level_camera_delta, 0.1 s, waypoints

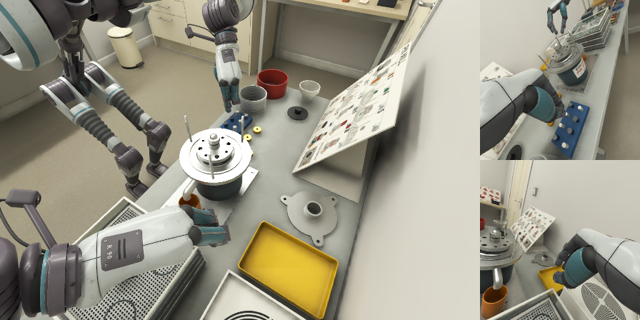R -62 360 135, 36 87 32, 89 -43 16, 15, tips 21 40 153, 30 76 154, 6 75 154. L -35 432 578, 3 100 -9, -27 9 96, 0, tips 21 -51 153, 25 -67 155, 8 -55 88. Base. Camera 540, 0 77 63, 100 -1 0

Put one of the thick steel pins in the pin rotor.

R500499500500501501500t499500499i500500500m500500500 L504492514t500507500i499494500m500501502 B500500500
